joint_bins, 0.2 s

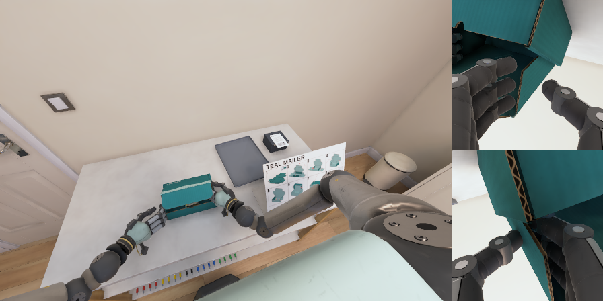R joints 42 39 -115 96 60 -27 -25, 546 -101 906, 90 34 -26, -29 93 22, 0, tips 0 -13 143, 23 0 145, 0 3 145, -23 7 146. L joints 54 56 -123 107 41 -11 -18, 496 142 919, 72 -58 -38, 53 81 -24, 27, tips 0 24 145, 23 -20 146, 0 -21 146, -23 -20 146. Torso joints 872. Base. Head -20 47. Camera 128 -27 1599, 64 -23 -73, -34 -94 0

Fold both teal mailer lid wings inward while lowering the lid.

128 128 128 128 128 128 128 0 128 128 128 128 128 128 128 128 128 128 128 128 157 141 129 128 75 144 160 68 128 129 128 128 126 128 128 126 128 128 126 128 128 128 128 128 128 128
